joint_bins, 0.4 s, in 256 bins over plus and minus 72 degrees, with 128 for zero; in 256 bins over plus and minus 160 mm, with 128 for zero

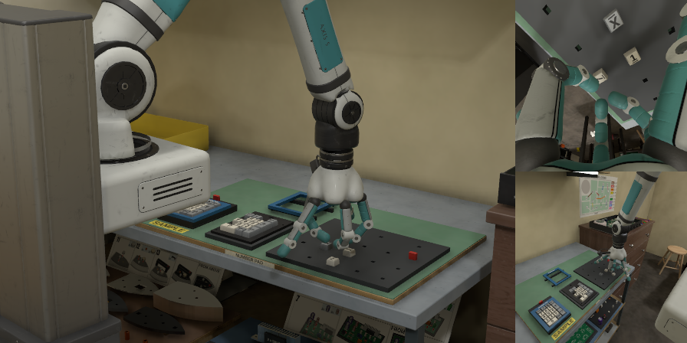R joints 12 36 122 0 22 71, 482 -88 61, 0 0 -100, 11 -99 0, 20, tips 0 -18 133, 113 -37 129, 10 15 133, -10 15 133, -110 -35 132. Torso joints 743. Base. Camera -658 -990 640, 69 66 -29, 69 -72 0

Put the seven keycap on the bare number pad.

128 134 126 128 124 128 33 128 128 128 128 128 128 128 128 128 128 128 128 128 128 128 128 128 128 128
